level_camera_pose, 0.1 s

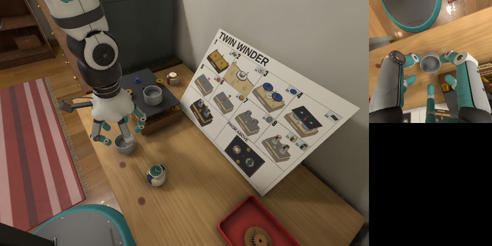R -159 426 329, -1 100 0, 61 0 79, 72, tips 0 -44 147, 42 -14 147, 26 35 146, -26 36 147, -42 -13 146. Camera 505, 4 76 65, 100 -5 0
R460607332499600500561500579072t500500500i500500500m500500500r500500500l500500500

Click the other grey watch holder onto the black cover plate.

R460610332500600500561500579072
